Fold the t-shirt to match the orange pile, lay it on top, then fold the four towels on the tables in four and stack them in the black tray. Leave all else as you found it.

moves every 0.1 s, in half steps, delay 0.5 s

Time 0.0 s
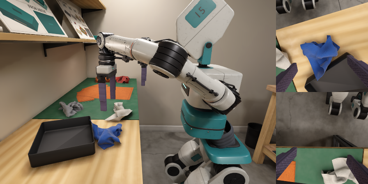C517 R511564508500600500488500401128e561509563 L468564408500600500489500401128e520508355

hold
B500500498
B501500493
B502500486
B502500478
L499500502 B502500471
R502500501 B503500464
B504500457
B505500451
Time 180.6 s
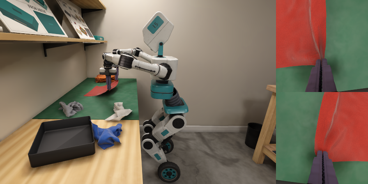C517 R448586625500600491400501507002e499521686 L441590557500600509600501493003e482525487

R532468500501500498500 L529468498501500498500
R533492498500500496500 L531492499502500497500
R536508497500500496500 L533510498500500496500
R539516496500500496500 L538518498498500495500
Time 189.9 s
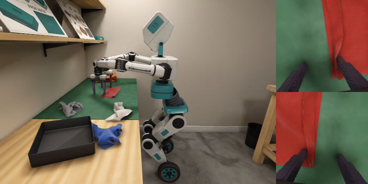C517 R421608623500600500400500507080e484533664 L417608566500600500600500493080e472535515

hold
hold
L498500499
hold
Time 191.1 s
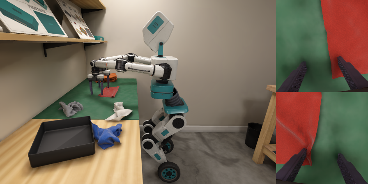C517 R415608624500600500400500507080e482535658 L412608567500600500600500493080e471537520

R482482508501500507491 L504486500500500500490
R484482507501500507500 L507486499
R493484505501500507488 L513488498500500500490
R509488500502500505500 L520494497501500503500
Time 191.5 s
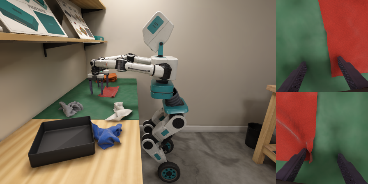C517 R412607626500600500400500507080e481536656 L412606567500600500600500493080e471536520

R531492497501500503489 L530496496502500505489
R551494494501500503500 L542496494501500507500e512474445
R564494492500500504489 L551498492501500507489
R571496492 L552498493501500507500
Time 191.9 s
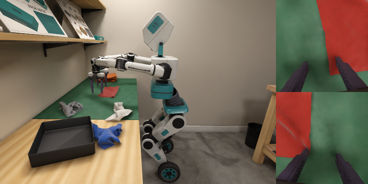C517 R409604627495600500400495507062e481534656 L413603567500600500600500493061e472534519

R567500491500500500492e527476545 L550500493502500505492
R555500492500500500500 L542500494500500504500
R543504492 L532502495
R533510494 L526508499500500500500
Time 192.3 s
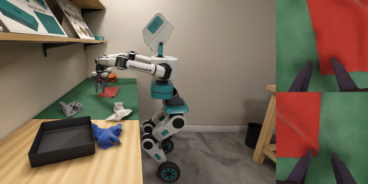C517 R417602626492600501401492507040e484530665 L421602566495600501600505493040e473530510

R526514494 L522512498
R522516494 L517514498
R519516495 L514514499
R514516496 L509514500
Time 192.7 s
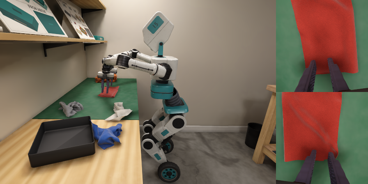C517 R430601624490599501401490507030e490525675 L431602564490599501599510493030e476527500

R508512498 L507510499
hold
hold
hold
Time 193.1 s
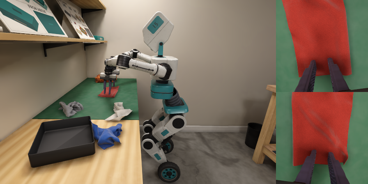C517 R435604623490599501401490507030e491525678 L435604564490599501599510493030e477527497

R500502500 L499502502
R500504500 L499504502
R500504500499500502500 L500506500
R503504499 L500504500
R504502500 L502502501
R507502499 L504502500
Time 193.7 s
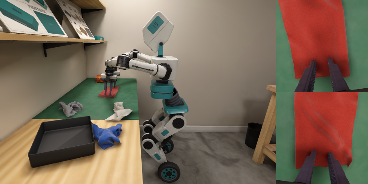C517 R437606623490600501401490507030e492526678 L437606564490599501599510493030e477528497

R512502500 L507502499
R516502500 L510500499
R521502500 L512502500
R523502499 L514502499
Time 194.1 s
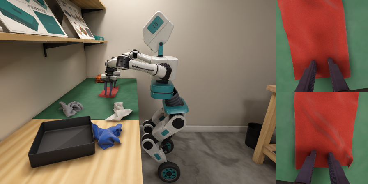C517 R437607623490599501401490507030e492526679 L436607564490600501599510493030e477528497

R525502500 L515500497
R525502500 L515502497
R522502501 L513502498
R521502500 L512500500
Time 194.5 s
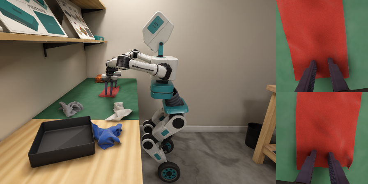C517 R439607623489599501401489507030e493526680 L437607564490599501599510493030e477528496

hold
hold
L500502500
hold
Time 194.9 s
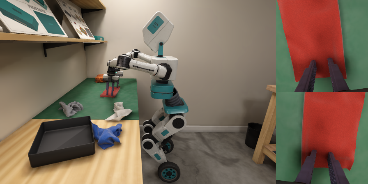C517 R444607623489599501401489507030e494525682 L440607563490599501599510493030e478527495

hold
hold
R500498500498500499500 L500498500498502499500
R501492498497502498500 L500492500499504497500
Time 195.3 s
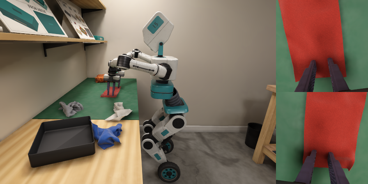C517 R447607623489599501401489507030e495525683 L442607563490599501599510493030e478527494

R500488500497504496500 L500488500499506497500
R500486500497504496503 L498488499502506497503
R501486498496504495500 L497488501502508497500
R499486497495506497500 L498488499500508496500
R500486496495506497500 L498486499500508496500
R502486497496506495505 L496486500500508496500
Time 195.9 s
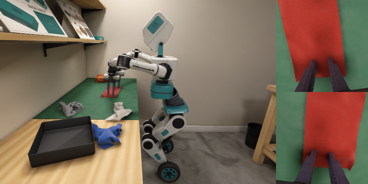C517 R447607622490600499401491508030e495525684 L442607563491600501599509492030e478527495

R502486497496506495500 L496486500500508496500
R501486494496506495500 L497488498501508494503
R501486494496508495500 L495490497501510494500
R503488490494510494500 L493490496501512494500
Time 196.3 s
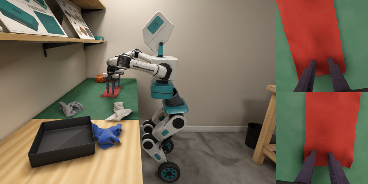C517 R448603622494600497401494512033e496525684 L442604563495600502599506485033e478527494

R504490489494518499500e505492503 L491490495500520496500
R506490485494528503503e510486506 L488492493502528497500
R508490477493532505500e510484506 L484492491504532497500
R509490471493532505500 L479492488504532497500
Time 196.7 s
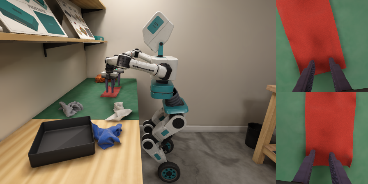C517 R448601621496600494401497516035e496524684 L441601563498600503598502480036e478527495

R511490465493532505500 L476492486504534497500
R515492458492534507500 L475492484502534497503
R515492453492534507500 L471492482502534497500
R514492451493534505500 L471492482504534497500
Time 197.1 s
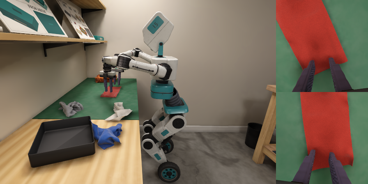C517 R449598619496599490405499530035e497523685 L439599562502600504594499466036e477528496

R512492445493536505500 L471494482504534497500
R511492444492536507500 L473494483504536497500
R511494444492534507500 L477496485504536497500
R509496450493532505500 L480496487504532497500
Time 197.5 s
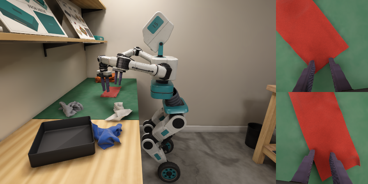C517 R451596611489598486415498553038e498519684 L434597559506600505582498443036e477529496

R507498467495520502500e486508481 L486498492501520498500
Re484540505
Re482556515
R497500501e483558514
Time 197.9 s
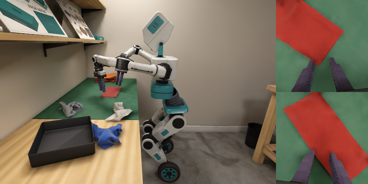C517 R454594599480597485432497573038e496515678 L428595555510599506564498423039e475531499

Re483560509 L501500498
R498500495499504502500e484554500 L499500497500504500500
R500498475497518505500 L495498497503516499500
R502498455494528506500 L493498496504528497500
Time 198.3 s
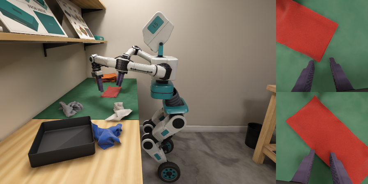C517 R455594592476596485444499583038e493517673 L425595553513599506552498414039e474532501

R500500452497528505500 L495500497504530497500
R498502455500526504500 L497502501504526497500
R499504456500524504500 L500504500504522497500
R498506455502522505500 L501506503503520499500
